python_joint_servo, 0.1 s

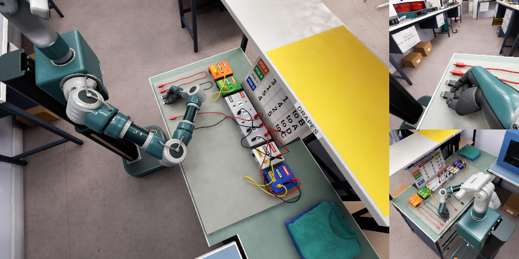R joints 50 41 -74 97 113 -74 -32, 332 -20 846, -67 2 -74, 2 100 1, 3, tips 16 34 124, 16 60 126, 7 44 69, -10 41 61, -21 40 55. Torso joints 704. Base. Camera 324 -592 1723, 9 37 -92, 93 -35 -5
arm.servo_j([0.868, 0.709, -1.290, 1.692, 1.978, -1.298, -0.563])
arm.gripper.move(0.003)
arm.move_thumb(0.016, 0.034, 0.124)
arm.move_index(0.016, 0.060, 0.126)
arm.move_middle(0.007, 0.044, 0.069)
arm.move_ring(-0.010, 0.041, 0.061)
arm.move_little(-0.021, 0.040, 0.055)
torso.move(0.704)
base.move(0.000, 0.000, 0.000)

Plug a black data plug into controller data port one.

arm.servo_j([0.867, 0.711, -1.293, 1.694, 1.973, -1.298, -0.562])
arm.gripper.move(0.000)
arm.move_thumb(0.017, 0.049, 0.119)
arm.move_index(0.018, 0.043, 0.120)
arm.move_middle(0.007, 0.044, 0.066)
arm.move_ring(-0.010, 0.041, 0.059)
arm.move_little(-0.021, 0.039, 0.053)
